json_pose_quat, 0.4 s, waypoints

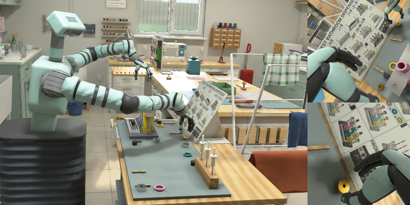R 685 -53 64, 0 0 -100, 87 49 0, 44, tips 13 11 104, 20 68 105, 5 68 106. L 498 259 274, 0 0 -100, -94 34 0, 61, tips 13 -3 105, 20 -76 106, 6 -76 105. Base. Camera 198 -1735 631, 18 95 -24, 98 -17 5
{"right": {"position": [0.685, -0.053, 0.064], "rotation": [0.000, -0.507, -0.862, 0.001], "gripper": 0.044, "thumb": [0.013, 0.011, 0.104], "index": [0.020, 0.068, 0.105], "middle": [0.005, 0.068, 0.106]}, "left": {"position": [0.498, 0.259, 0.274], "rotation": [0.000, -0.573, 0.820, -0.001], "gripper": 0.061, "thumb": [0.013, -0.003, 0.105], "index": [0.020, -0.076, 0.106], "middle": [0.006, -0.076, 0.105]}, "base": [0.000, 0.000, 0.000]}

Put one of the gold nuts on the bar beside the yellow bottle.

{"right": {"position": [0.686, -0.054, 0.051], "rotation": [0.000, -0.506, -0.863, 0.001], "thumb": [0.013, 0.011, 0.105], "middle": [0.005, 0.068, 0.105]}, "left": {"position": [0.497, 0.259, 0.275], "rotation": [0.000, -0.574, 0.819, -0.001], "index": [0.020, -0.077, 0.106]}}
